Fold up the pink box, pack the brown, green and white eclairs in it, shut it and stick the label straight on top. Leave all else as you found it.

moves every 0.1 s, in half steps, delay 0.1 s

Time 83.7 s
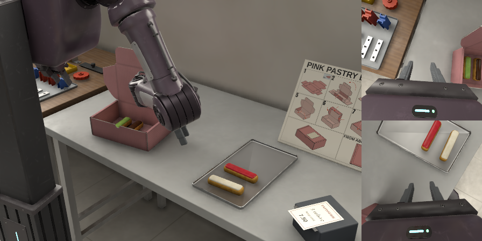C529 R501691547534594493479500402042e489622470 L383678641522587543589500454046e362630529

R577498411499548498500
R577502411499548498500
R574510414499544498500
R556524436499528498500
R530536460500512500500
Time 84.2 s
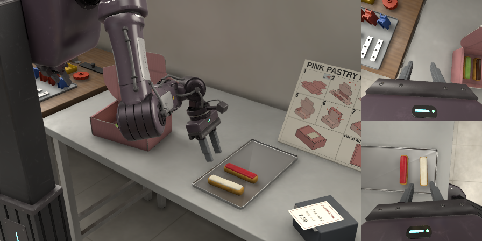C529 R520692526529594480444500417042e473623463 L383678641522587543589500454046e362630529

R509526482500504500500
hold
hold
hold
hold
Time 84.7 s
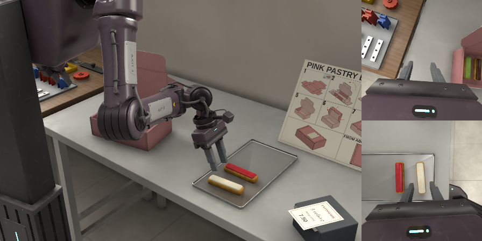C529 R522697523528594479441499419042e462625466 L383678641522587543589500454046e362630529

hold
hold
R496500502
hold
hold
hold
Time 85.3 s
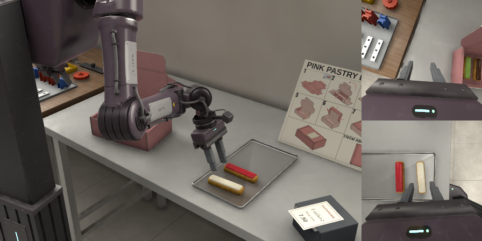C529 R522697523528594479441499419042e462625466 L383678641522587543589500454046e362630529

R510530493e474510519
R521562488e450518539
R518568487e454516544
R515558489
R511542490
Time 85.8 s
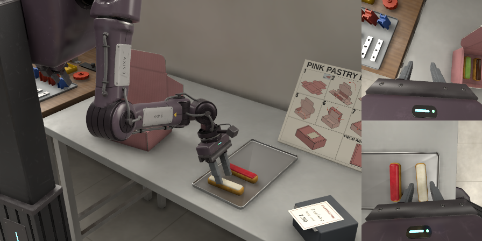C529 R526709521528594479441499419042e455628473 L383678641522587543589500454046e362630529

R506526493
R503510496
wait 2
R499498498500500500497
R499498498500500500496
hold
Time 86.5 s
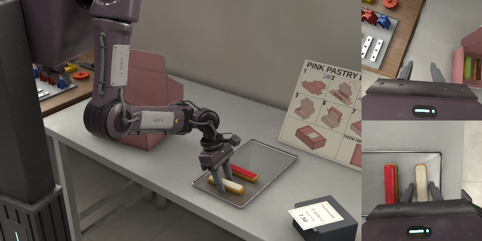C529 R527714520528594479441499419042e452629477 L383678641522587543589500454046e362630529

hold
R499500498500500500497
hold
R499498498499500498497
hold
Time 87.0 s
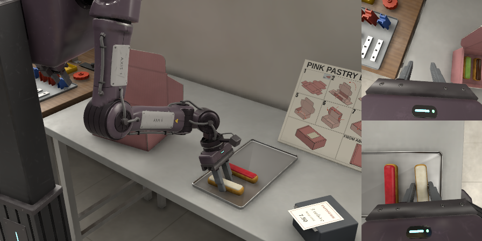C529 R527714520528593479441499419032e453629476 L383678641522587543589500454046e362630529

R497500499500500500497
hold
hold
R499500498500500500497
hold
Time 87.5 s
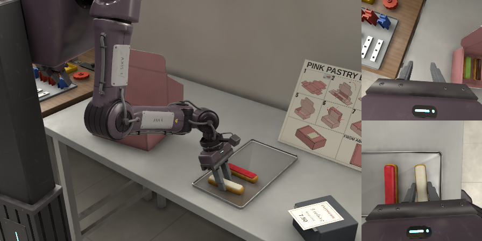C529 R527714520528593479441499419028e453629476 L383678641522587543589500454046e362630529

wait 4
R501500497
hold
hold
hold
R498470501
R493440508502496499500
R474428530502482499500
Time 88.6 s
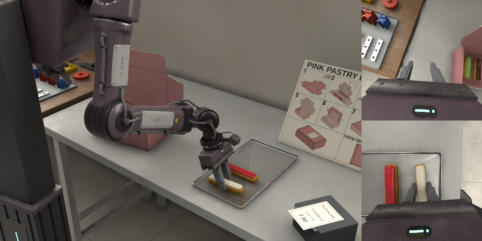C529 R527711520528593478441499419027e453629475 L383678641522587543589500454046e362630529

R452432553500466500500
R435454573500454500500
R426478583500450500500
R425488589498448501500e572496503
R426490588498448501500e571500520
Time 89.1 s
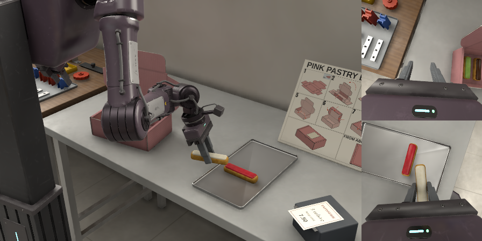C529 R514697536534593490471500404027e466625465 L383678641522587543589500454046e362630529

R426490588501450502500e557506533
R424490587501450502500e546510542
R425488589502448499500
R425490589502448499500
R425490590501448502500
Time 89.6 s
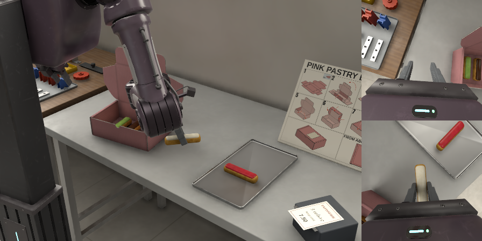C529 R492695562535593508524499403027e484627478 L383678641522587543589500454046e362630529

R424488591501448502500
R425490590500448500500
R427492590500448500500
R427492590501450502500
R430492586503450501500
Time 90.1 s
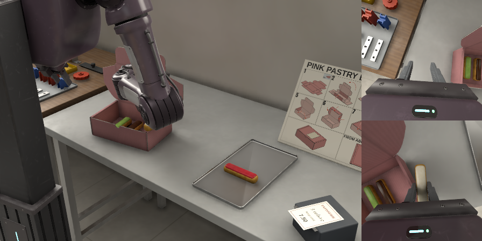C529 R474693585528594521564498423027e482630491 L383678641522587543589500454046e362630529

R445494570503456501500
R461496549501468502500
R481498525501482502500
R494498505
hold
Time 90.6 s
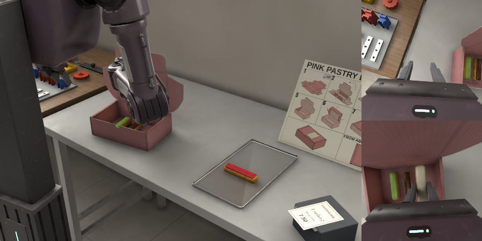C529 R461692602518594530586499449027e473633500 L383678641522587543589500454046e362630529

hold
hold
hold
R502498499
hold
hold
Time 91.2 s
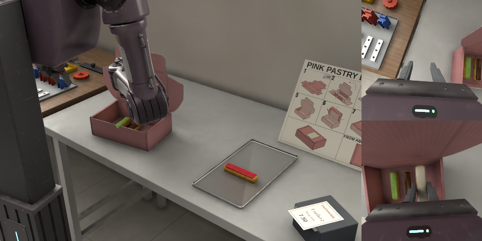C529 R461692602518594530586500450027e473633500 L383678641522587543589500454046e362630529

hold
R499522498
R497546499
R496562497
R498568496
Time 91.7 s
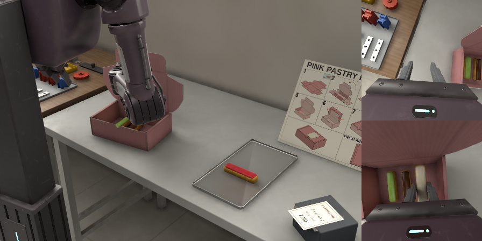C529 R461699603518594530586500450027e471633500 L383678641522587543589500454046e362630529

R501562497
R501550497500500500517
R499534498
R501518497
R501506497
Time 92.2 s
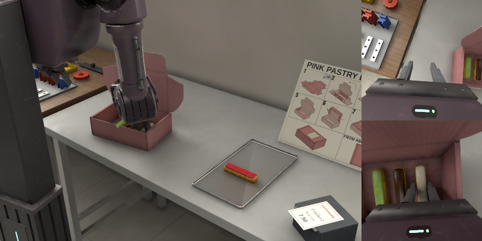C529 R461714602518594530586500450044e466633502 L383678641522587543589500454046e362630529

hold
hold
hold
hold
hold
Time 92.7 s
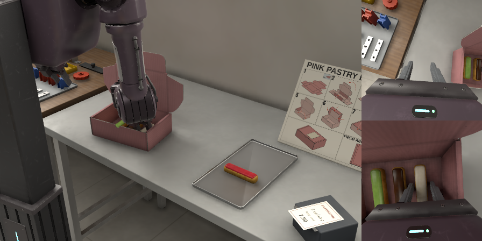C529 R461714602518594530586500450044e466633502 L383678641522587543589500454046e362630529

R499478498500500500518 L509494500522506490496e477490475
R499454498 L520490504540512481500e450482455
R498434496 L527484501540526486500e444486475
R504424494502500499500 L534482502531542494500
R522428496505496497500 L538482506523548502500
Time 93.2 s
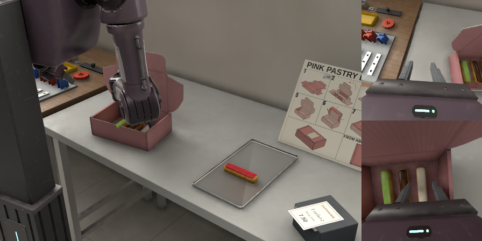C529 R461703602518594530586500450062e468633500 L388676642538572558581504442042e354627523

R544440495509492496500 L539482508519548507496
R562454491514488496500 L541480507513548509500
R573466486515488495500 L538482506510548513496
R578472483515488495500 L536482505507548514500
R577476486515488495500 L537482503503548516496
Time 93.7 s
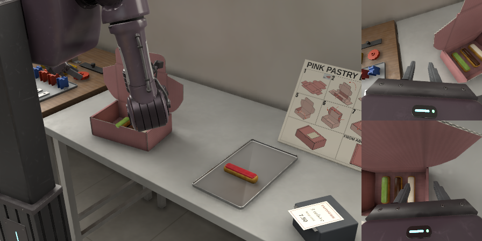C529 R475689600518589542591501458062e474632489 L398671644556569546546520413034e343629536

R578478487514488493500e500490458 L537482504500548518500
R580478487514488493500e503490463 L537480509495548518500e478492621
R580480487515488495500e500492471 L539480508493548519500e471474635
R580480487515488495500 L538482506493548519500e472458642
R580478491515488495500 L535482503491548518500e490446642
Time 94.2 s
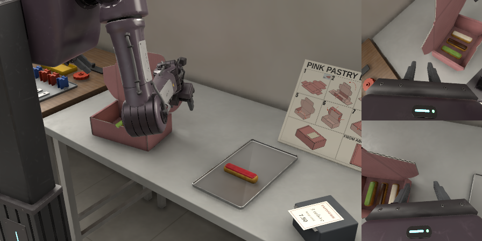C529 R497684596517581556595501469062e473629477 L409666646559579517499522402030e335627567

R575480500514490496500 L535480503487548515497e503430642
R553480524514490496500 L535482503486546513500e507414636
R531480547512490497500 L530484503488542512500e516406623
R515482550512490497500 L524486504487532510500e525410601
R505482544509492496500 L520488504485520509500e538422580
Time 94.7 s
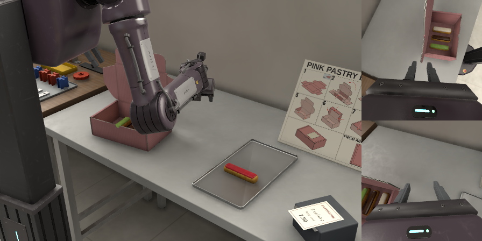C529 R512678603514573567598501479062e478629480 L418662648547587484456508410027e335607603

R499484527507496497500 L513490499486510509500e534444553
R498490510504498498500 L505492496
L500496496
hold
hold
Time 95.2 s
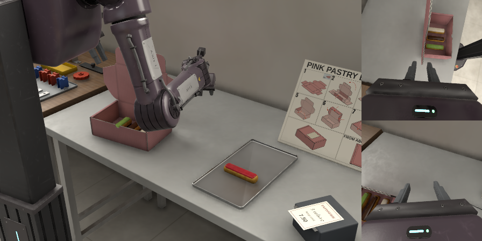C529 R512676608513570570598499482062e480629484 L420661649542587475451499413027e340595614

hold
hold
L503498496
hold
hold
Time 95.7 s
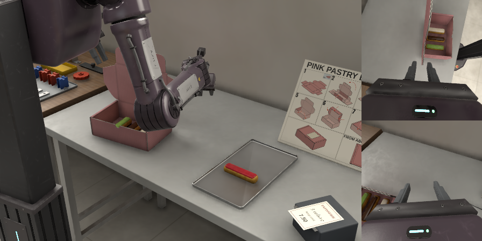C529 R512676608513570570598499482062e480629484 L421661649542587475451499413027e340595614

hold
hold
R497498495 L506512493e506498504
R495498494 L513526485500502500500e507496506
R495500494 L520540482e511496506
R494498496 L523546483502500499496e514496507
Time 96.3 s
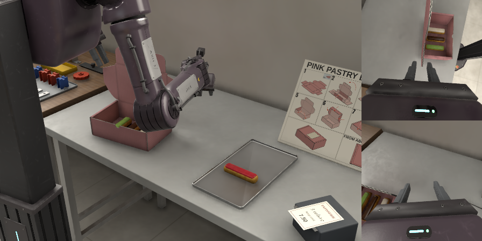C529 R512676608513570570598499482062e480629483 L422664647542587474450499413027e341595615

R493498499 L522540485e516498506
R493498499 L515528489e514496507
R493498499 L508514494e510496506
hold
R495500498 L498498496500500500496
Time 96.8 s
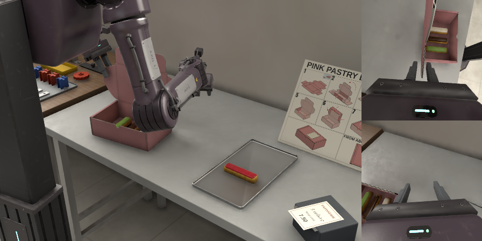C529 R510676608513570570598499482062e479629483 L427674645542587475450499413023e343594616

R495500498
R491500495500502500500 L498498496500500500496
R488498493500506500500
R484498485500512500500 L500498496500496500496
R482498480502520499500 L497498495500492500500
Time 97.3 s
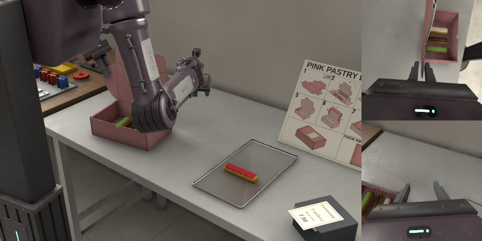C529 R508676607516570570598499479062e477629481 L427673645542587475450499413011e342594616

R476498474502524499500 L497498493500486500497
R474498468500524500500 L497498493500478500500
R471498467500518500500 L495500489500472500497
R471498472 L497498488500466500500e468518473
R467498482500494500500 L498498486500460500500e464518471
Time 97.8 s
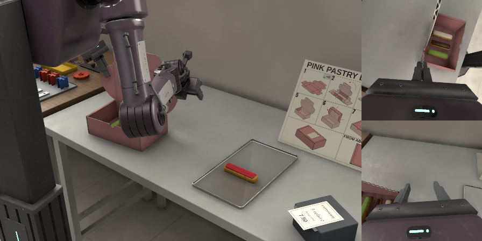C529 R503676600528570566592500462062e471629475 L426673643545587482465499406003e336596613

R463498493500482500500 L501498484500454500500
R458498504500472500500 L504498480500452500500
R454498515502462499500 L507498477500452500500
R463496524504454500500 L510498475500452500500
R478496524504448500500 L510500480500450500500
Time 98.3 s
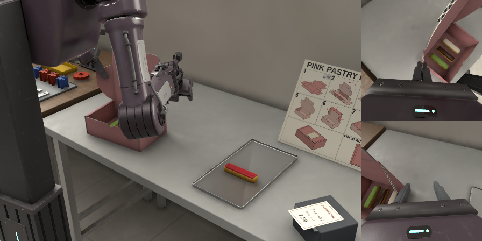C529 R493676599515570570598499480062e473627471 L425673640548588503507499400002e326599605

R483498521505444502500 L509500482502450499500
R483500521504442503500 L509500481500450500500
R482498522504440503500 L510500480500450500500
R479498521503440501500 L513500481500452500500
R477500522502440504500 L515500480500454500500
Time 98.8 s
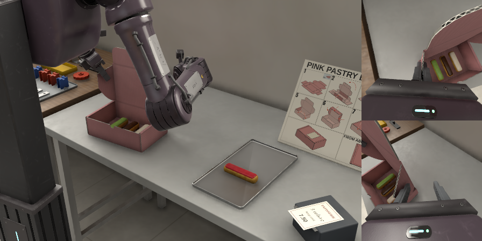C529 R488676606472566569593500537062e493625486 L426673636539588528557500418002e324605598

R478500524502440504500 L516500482498456501500
R478500524504440503500 L518500483498460501500
R474500521504442503496 L518500483500462500500
R472498520502452504500 L516502483499464498500
R469494519502462504500e518462591 L516500483499466498500e541530488
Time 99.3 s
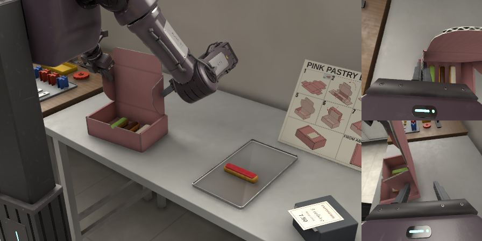C529 R483676611440565547562501578062e504620509 L428673634525588541584501446002e331612595

R466494512503478501500e513472556 L517500485500472500500
R469496504503490501496e503488521 L516500488500478500500
L508500489500488500500
R490498498502500499496
R494498501
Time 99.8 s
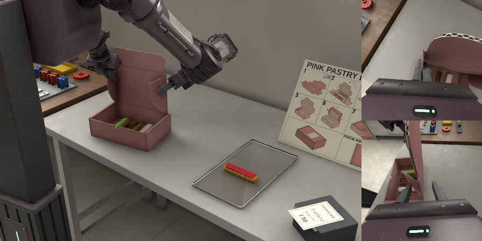C529 R477675613430563534545502589050e508614520 L431673632514588546595501470002e338618592

R495500503502502499496
hold
R496500502500500500496
hold
R498500501500500500496
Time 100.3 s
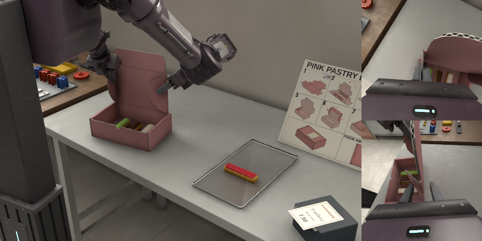C529 R477675614431563534545501589042e508614520 L431673632514588546595500469002e338618592

hold
R500500500502502499496
L503500496
R499500498500502500496 L503500496500500500500
R497500499500500500500
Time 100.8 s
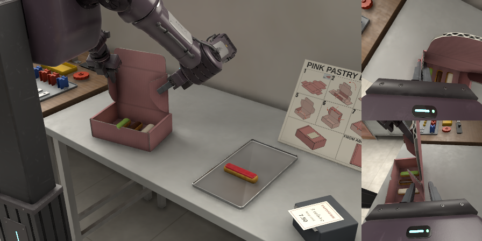C529 R477675614431563534545501589031e508614520 L431673632514588546595500469002e339618591

R497498499500500500496
hold
R500498500502500499496
hold
R499498498500500500496
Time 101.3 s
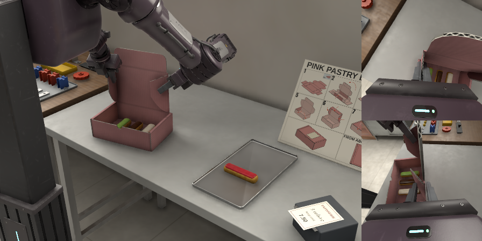C529 R477675614431563534545501589023e508614520 L431673632514588546595500470002e339618591

hold
R499498498500500500496
hold
R497498499500502500496
hold
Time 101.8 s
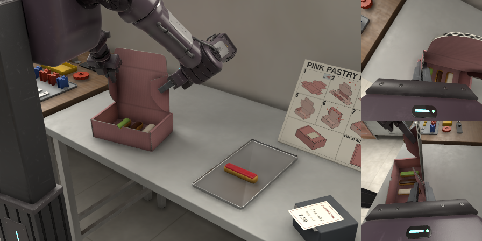C529 R477675614431563534545501589016e508614521 L431673632514588546595500470002e339618591

R496500497500500500497
hold
R496500497500500500497
hold
hold
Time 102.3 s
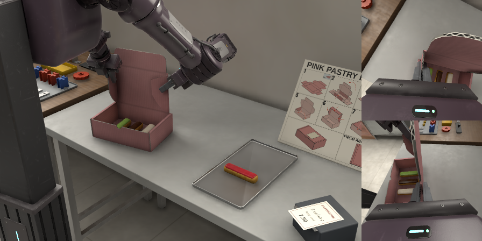C529 R477675614431564534545501589006e508614521 L431673632515588546595500469002e338618592

hold
Le506510489
Le503520470
Le501524460
Le501522460
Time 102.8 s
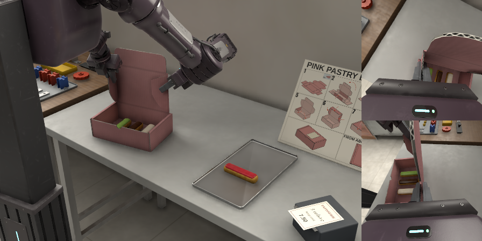C529 R477675614431564534545501589006e508614521 L431673632514588546595500469002e338620589

Le504520461
Le505520460
Le511520462
Le512518464
Le515518466
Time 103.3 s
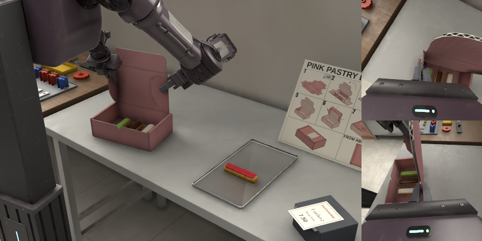C529 R477675614431564534545501589006e508614521 L431673632515587546595500469002e337624580

Le520518466
Le522518467
Le526516470
Le528516471
Le532518469
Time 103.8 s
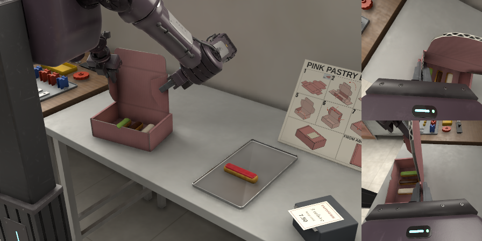C529 R477675614431564534545501589006e508614521 L431673632515587546595500469002e341628571

Le536518470
Le538516469
hold
hold
hold
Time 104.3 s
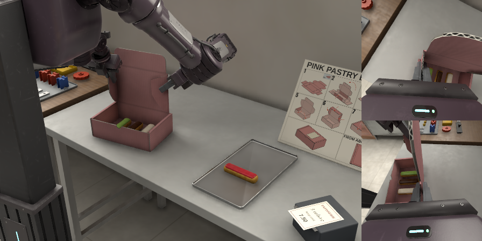C529 R477675614431563534545501589006e508614521 L431673632515587546595500469002e346631565

R495500494507500497500 L498500490505498497512e498500501
R491500486516500492500 L495502485513494494500e483494506
R488502479524500489500 L492506477522496490500
R485504474531502486500 L489510472528498485500
R485506472533502485500 L486514469530498484500
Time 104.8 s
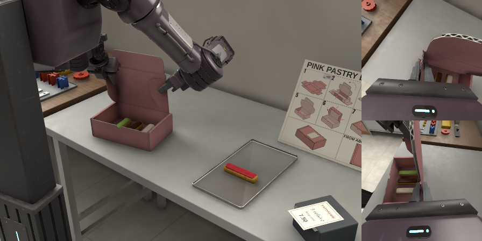C529 R476675612434563540545490589006e507616512 L431674629517582555596498472014e341629566

R485508474531500486500 L486516471530498484500
R486510476531500486500 L487518473532498483500
R487510477533500485500 L487520473532498483500
R487512477531500486500 L487522473532498483500
R487514477531502486500 L488524475532498483500
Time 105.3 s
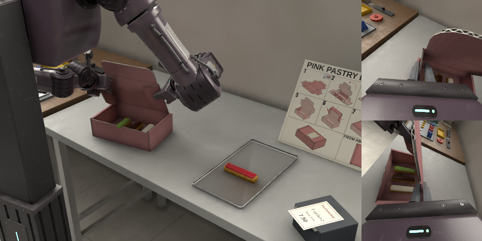C529 R472677605444558559540457581006e504619492 L427679622528559576596491472014e333627560

R487516477531502486500 L489528476532498483500
R488516479528500485500 L489524476530500484500
R491512486522500490500 L485510467520502491500
R494508492513500494500 L479494459511504499500e485494492
R495504494509500496500 L461478454
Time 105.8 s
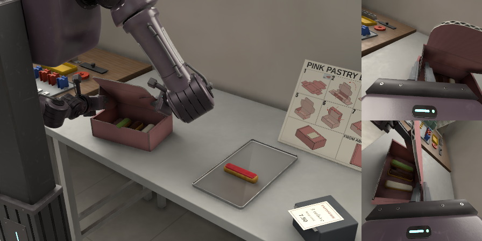C529 R470681600451547574532431565006e499620479 L423685614534532588594485469014e334628553

R496504495507502497500 L441466459499504503500
R497504495507502497500 L432446483487512510500
R497504495509502496500 L440426508477522522496
R495506494509500496500 L478410506473528526500
R496506495507498497500 L521406488471528527500e460454556
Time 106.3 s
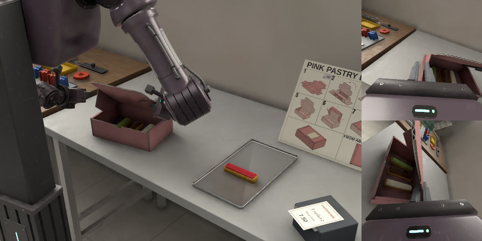C529 R469683599454543578530425559006e498620477 L409670609540546579590492458014e310612563

R496504495505500497500 L563428466470528530500e514506529
R497504495506500499500 L592460450470528530497e562556500
L602480445471528527500e605582488
L600492444471528527497e634584499
L587502450477522522500e635562514
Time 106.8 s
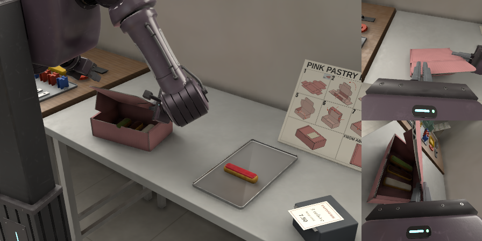C529 R469684598455541579528422556006e497620476 L427657599542573554579500439005e322621565

L573510457484516514500e620536525
L565514460487512510500e603514553
L561516465492506506500e581500564
L552518469e555496536
L525528468500500500500e510506484
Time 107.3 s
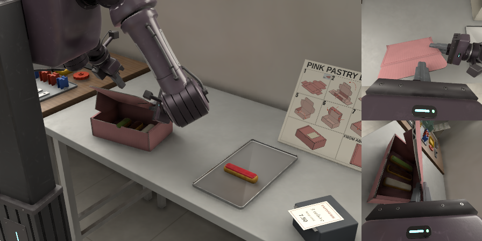C529 R469684598455541579528422556006e497620476 L448660588538585536569500428000e353630575

L497538466501500497500e469512448
L485544472505500496500
L483550479506500495500
R501494502501500502500 L491558491506500493500
R501494502503500501500 L497562499506502493500
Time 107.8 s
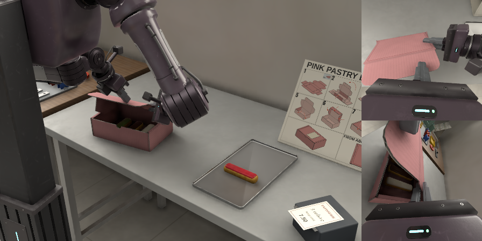C529 R468685598455541579527422556006e497620476 L450670581539583539570501428000e348631566

R497496499504500500500 L500558509506502495500
R495498498509500500500 L502552514505500496500
R495500498509500500500 L503546516504500494500
R494500496508500498500 L504538518505500496500
R493500494508500498500 L504532522
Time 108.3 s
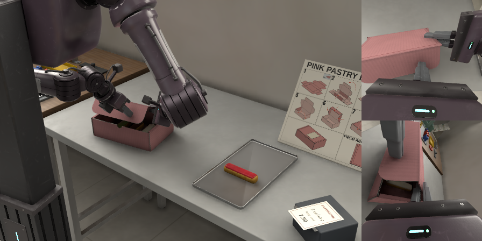C529 R469686597456538581524418551006e496621475 L452685584546578544569500428000e342630560

R493500494509500500500 L507526523500500500500
R493504494514500498500 L501524515
R493510490519498493500 L495526503
R491514486520498491500 L490526494
R491514486520500491500 L489522490
